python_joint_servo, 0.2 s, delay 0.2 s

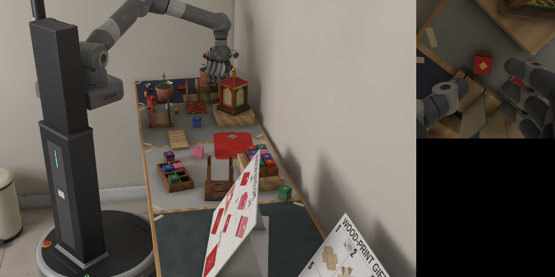R joints -20 64 -59 75 27 84 113, 700 -149 143, -4 -4 -100, -100 -5 4, 40, tips 0 -33 176, 30 30 178, 0 30 178, -30 30 178. Torso joints 793. Base. Camera -1174 -1859 1087, 65 62 -45, 69 -72 0
arm.servo_j([-0.349, 1.117, -1.031, 1.314, 0.479, 1.458, 1.966])
arm.gripper.move(0.040)
arm.move_thumb(0.000, -0.033, 0.176)
arm.move_index(0.030, 0.030, 0.178)
arm.move_middle(0.000, 0.030, 0.178)
arm.move_ring(-0.030, 0.030, 0.178)
torso.move(0.793)
base.move(0.000, 0.000, 0.000)

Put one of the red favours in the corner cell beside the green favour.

arm.servo_j([-0.344, 1.160, -1.007, 1.325, 0.532, 1.398, 1.975])
arm.move_thumb(0.000, -0.032, 0.176)
arm.move_index(0.030, 0.030, 0.179)
arm.move_middle(0.000, 0.031, 0.178)
